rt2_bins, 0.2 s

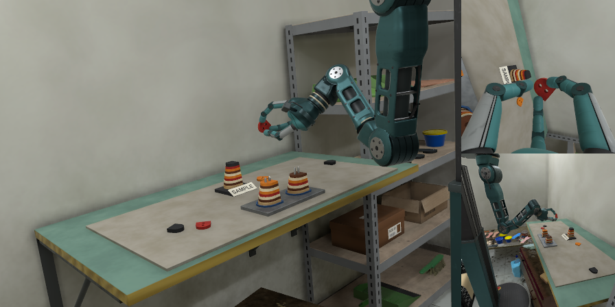R 496 15 221, 90 29 -33, 43 -65 62, 31, tips 0 -19 150, 23 13 153, -23 13 153. Base. Camera -428 905 409, 77 -61 -20, -64 -76 -11

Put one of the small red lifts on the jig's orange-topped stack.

0 117 145 121 188 148 145 228 128 128 128 128 128 128 128 128 128 128 128 128
